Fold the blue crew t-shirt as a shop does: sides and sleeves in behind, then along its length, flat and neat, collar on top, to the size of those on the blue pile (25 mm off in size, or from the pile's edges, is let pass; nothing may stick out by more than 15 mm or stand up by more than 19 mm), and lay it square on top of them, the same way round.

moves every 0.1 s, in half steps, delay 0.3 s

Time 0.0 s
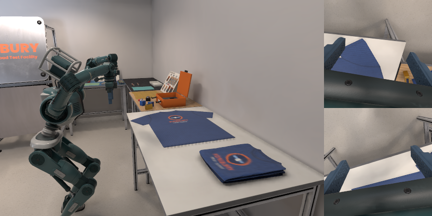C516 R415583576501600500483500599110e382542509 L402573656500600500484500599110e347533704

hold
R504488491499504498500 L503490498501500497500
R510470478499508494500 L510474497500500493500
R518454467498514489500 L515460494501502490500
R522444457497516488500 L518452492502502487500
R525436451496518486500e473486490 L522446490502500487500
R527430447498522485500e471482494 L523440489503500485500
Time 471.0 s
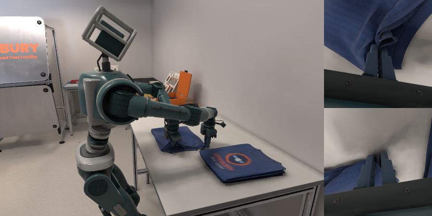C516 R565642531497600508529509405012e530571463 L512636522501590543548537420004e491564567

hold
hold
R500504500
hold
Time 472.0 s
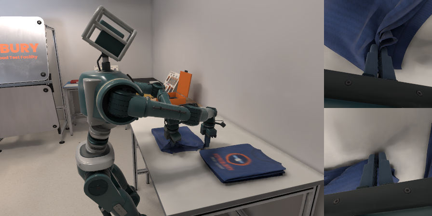C516 R565643531498600508529508405006e530571463 L512636522501590543548537420004e491563567

hold
hold
hold
R500506500500500500490
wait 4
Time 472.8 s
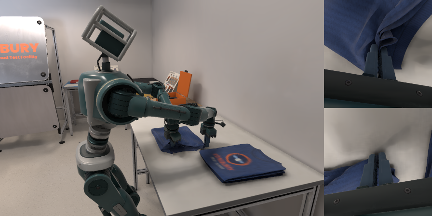C516 R565643532498600508529508405004e530571464 L512636522501590543548537420004e491564567

hold
R498500501 L500496500498500501500
R499492503503500501500 L500492500497502499500
R499484503 L499490503497502499500
R499478503503500498500 L499488503496502500500
R499476505503500498500 L499484503496502500500
R499474505504500500500 L500482504496502500500
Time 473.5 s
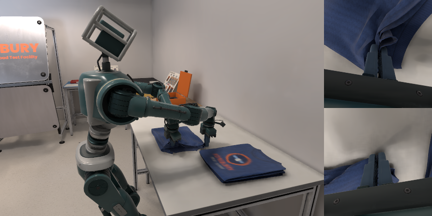C516 R565641532498600509529509405004e530570463 L512635522502591542547536419004e491563568

R497472506504500500500 L499480505496502500500
R498472508503500498500 L499480505496502500500
R496470509503500498500 L497478506496502500500
R497468511504502500500 L498476508495504499500
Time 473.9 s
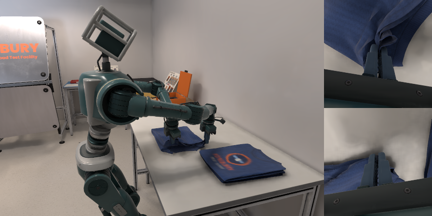C516 R565637533499599511529511405004e531568461 L512632522503592539546533418004e490561571

R496464514506502499500 L497472511495504499500
R494462517505500497500 L496470514493504500500
R491458521505500497500 L494466517493504500500
R491456524505500497500 L493464520493504500500
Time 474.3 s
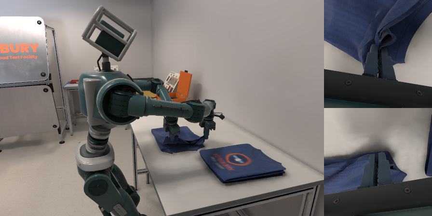C516 R564629535500599515528514405004e533564459 L511626524504594535544529415004e488557576

R491454524504500495500 L494462522493504500500
R489454525504500495500 L494458522493504500500
R491450528505500497500 L493456525491504501500
R491452528505500497500 L492458526493504500500
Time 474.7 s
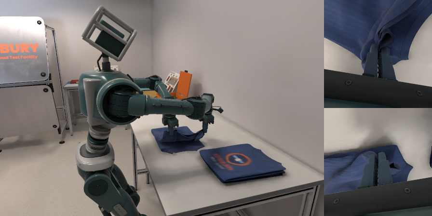C516 R562621539502598518529517406004e533561459 L510619528506595530542525413004e486554582

R494470517 L495474515496502500500
R497490506502500499500 L498492504
L502500499500500500500
R502500499
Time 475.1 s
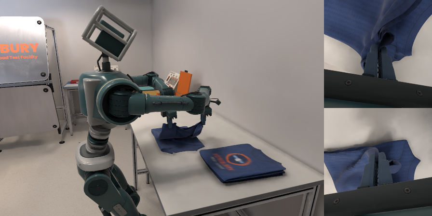C516 R560611545505598521529519406004e533556461 L509610533507597524540519410004e480549590

hold
hold
L500500500
hold
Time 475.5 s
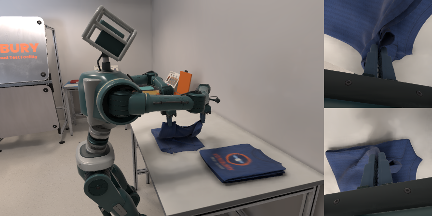C516 R560609546506597522529520406004e533556462 L508609533507597523539519410004e480549591

hold
R499492505499500498500 L499492503497502499500
R499482510498500497500 L498482508495502499500
R497472515497502495500 L495472512493502500500
R497468518496502493500 L494466513493504500500
R494462522498500492500 L495462515492504498500
R494460522497500490500 L494460517492504498500
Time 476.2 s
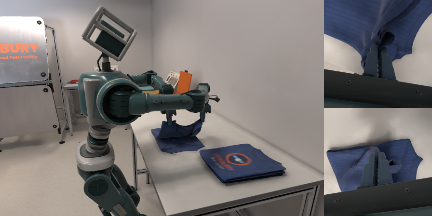C516 R560608547507597521530519406004e533554463 L508607534508597521539517409004e479548593

R494460522495502491500 L496460516492504498500
R496462521496502493500 L495462515492504498500
R497468518497500495500 L495468512492502498500
R497474515497500495500 L496474509493502500500
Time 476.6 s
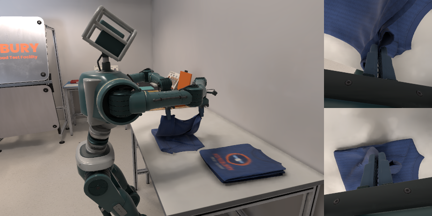C516 R559600551513597519530514406004e531549468 L507599537510598515536511407004e473545599

R499484510 L499486505
L499494503
hold
hold
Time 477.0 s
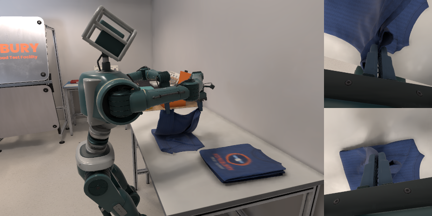C516 R558593555517597516530510405004e528545474 L506592540512599509534505406004e468543603

L500502500499500498500
hold
hold
B500502500
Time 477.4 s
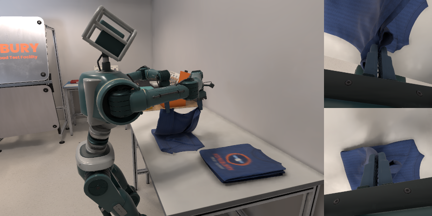C516 R558592555518597516530510405004e528544474 L506591540511599509534505406004e468542603

B500505500
B501508500
B501512500
B501515500
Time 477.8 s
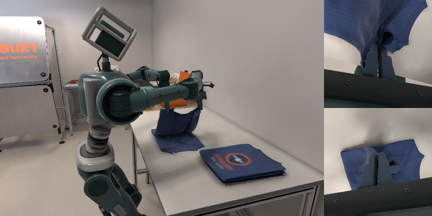C516 R558592555518597516530510405004e528544474 L506592541512599509534504406004e468543604

B502518500
B502520500
B502523500
B502526500
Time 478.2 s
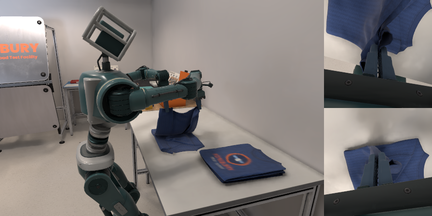C516 R556592560518597516530510405004e526544479 L504592545512599509534504406004e466543609

B503528500
B503530500
B503532500
B503534500
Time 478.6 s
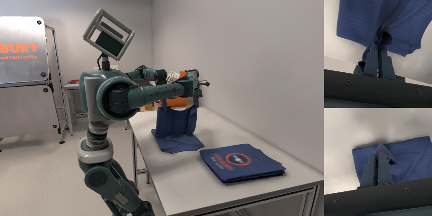C516 R554592570518597516530510405004e524544489 L501592555512599509534504406004e463543618

B503536500
B503537500
B503538500
B503539500
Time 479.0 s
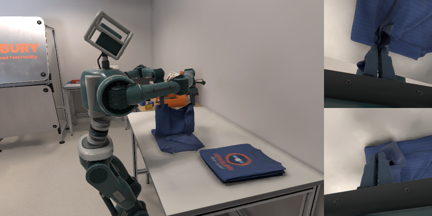C516 R550592583518597516530510405004e520544502 L498592568512599509534504406004e460543631

B503539500
B504539500
B504539499
B504539499
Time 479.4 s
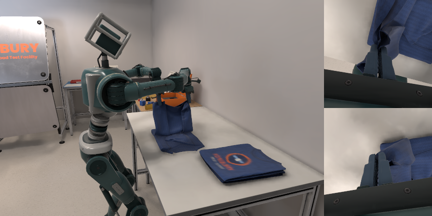C516 R544592601518597516530510405004e514544522 L492592586512599509534504406004e454543651

B503538500
B503537500
B503536500
B503535500
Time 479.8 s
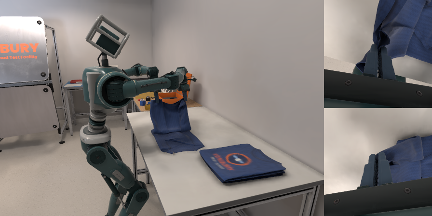C516 R540592617518597516530510405004e509544538 L488592603512599509534504406004e449543668

B503533500
B503531500
B502529500
B502527500
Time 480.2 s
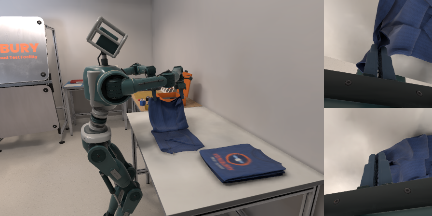C516 R536592631518597516530510405004e506544549 L484592616512599509534504406004e446543679

B502525500
B502522500
B502518500
B502515500
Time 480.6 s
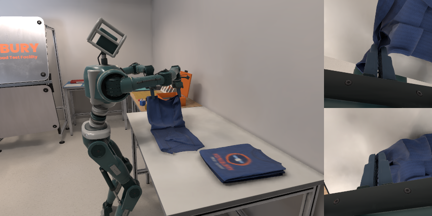C516 R532592643518597516530510405004e502544562 L480592628512599509534504406004e442543691

B501513500
B500510500
B500506500
hold
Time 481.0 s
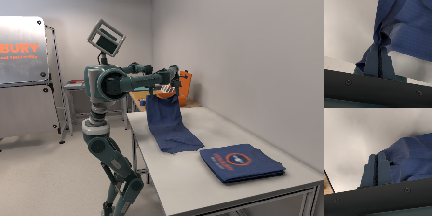C516 R530592652518597516530510405004e500544571 L478592637512599509534504406004e439543701

hold
hold
hold
hold
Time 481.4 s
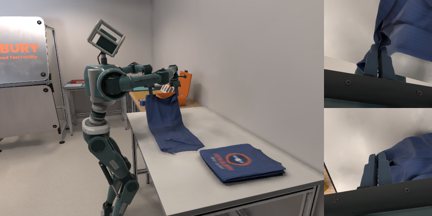C516 R529592654518597516530510405004e499544573 L477592639512599509534504406004e439543702

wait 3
R501500495 L501500497 B500501501
R503500489 L502500492500502500500 B501502502
R505500481500502500500 L504500484 B502504504
R507500475500504500500 L506500478500502500500 B502506507
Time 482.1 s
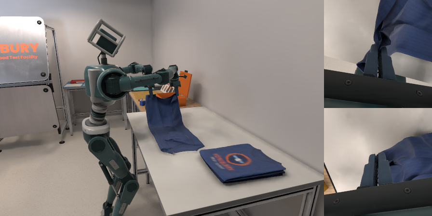C516 R529592654518597516530510405004e499544573 L477592639512599509534504406004e439543702

R510500469500504500500 L507500475500504500500 B502508509
R508500463500504500500 L508500470 B503510510
R512500456500504500500 L509500464499504498500 B504511511
R513502451498506501500 L512500461500506500500 B504512513
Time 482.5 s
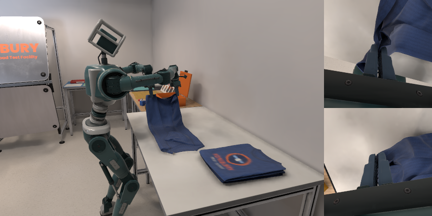C516 R529592653518597516530510405004e502544571 L477592638512599509534504406004e440542702

R513500446498506501500 L512500456500506500500 B504513514
R513500444500506500500 L511500455500506500500 B504514515
R516500440500506500500 L511500452499508498500 B504515515
R516500440498506501500 L513500451497508499500 B505515516
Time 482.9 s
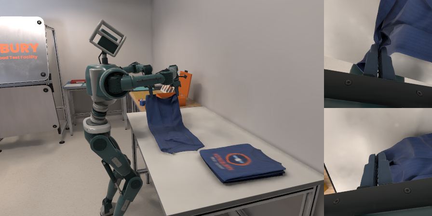C516 R529592653518597516529510405004e505544571 L477592639512599509534504406004e442542703

R515500438498506501500 L513500451498506501500 B505515516
R515500438500506500500 L513500451500506500500 B505515516
R516500440500506500500 L513500451500506500500 B505515515
R513500444500506500500 L512498454499506498500 B505515515
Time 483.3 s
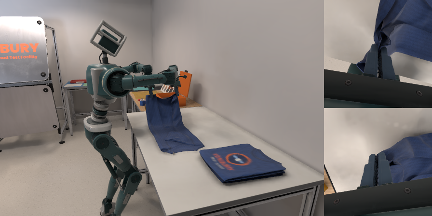C516 R529592653518597516530510405004e509544570 L477592639512599509534504406004e443542704

R513500446501506502500 L512500456499506498500 B504514514
R512500449500506500500 L511500459500506500500 B504513513
R512500454498506501500 L510500462500506500500 B503511512
R511500459498504501500 L509500467 B503510511
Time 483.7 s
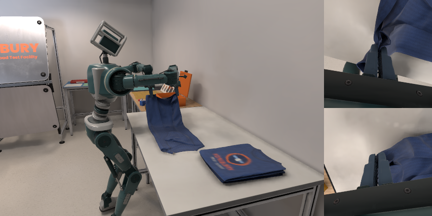C516 R529592654518597516530510405004e512545570 L477592639512599509534504406004e443541704

R509500467500504500500 L507500473500504500500 B503509510
R507500473 L505500476500504500500 B502507508
R507500480500502500500 L504500484 B502505505
R504498486 L503500489 B501503503
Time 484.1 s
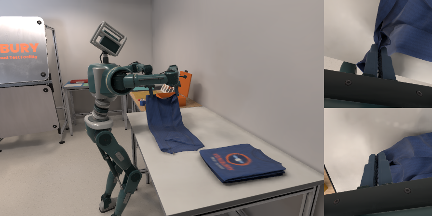C516 R529592653518597515530510405004e513545570 L477592639512599509534504406004e442541704

R501500495 L501500495
hold
hold
hold
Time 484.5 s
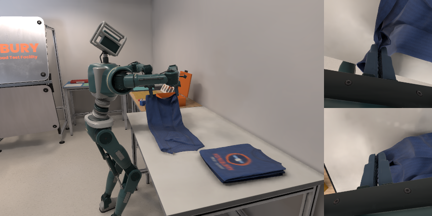C516 R529592654518597516530510405004e513545570 L477592639512599509534504406004e442541704

R500500500
hold
hold
hold
R498514513502500499500 L497514511503502501500
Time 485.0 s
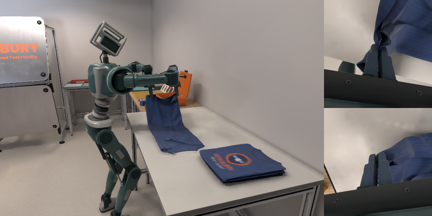C516 R529592654518597516530510405004e513545570 L477592639512599509534504406004e442541703

R495528524503500498500 L492528523506502503500
R494534529 L490534527508504502500
R496532528504500500500 L492534526508504502500
R494532526504500500500 L492534526506502503500
R493532527503500498500 L492534526506502503500
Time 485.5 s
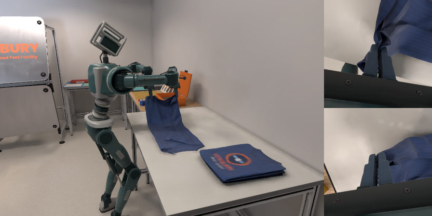C516 R528596657519597517530511405004e513547572 L476596642511599512533507406004e442542705

R494534529503500498500 L492534526505504501500
R496534528 L490534527
R494534526503498501500 L492534526503502501500
R493534527 L492534526
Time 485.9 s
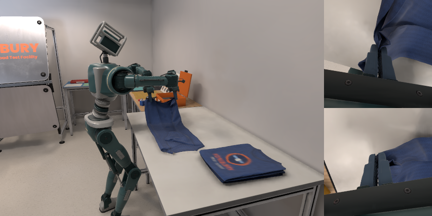C516 R527603663519596519530513405004e513550576 L474603647509598516531513406004e440545707

R493536527504500500500 L492536526
R493538527 L491538528
R493538527 L491540528
R491540528503500501500 L491540528
